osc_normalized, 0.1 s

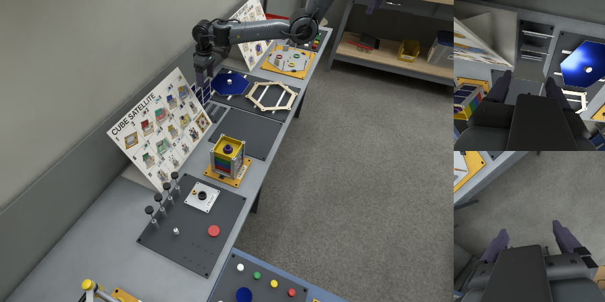R 170 -441 278, 0 0 -100, 0 -100 0, 94. L 420 550 186, 1 2 -100, 32 -95 -1, 73. Base. Camera -346 1177 862, 46 -46 -76, -70 -71 0

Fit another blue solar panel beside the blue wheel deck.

[0.000, 0.000, 0.000, 0.000, 0.000, 0.000, -1.00, -0.058, 0.040, 0.123, 0.039, 0.006, -0.073, -0.35, 0.000, 0.000, 0.000]
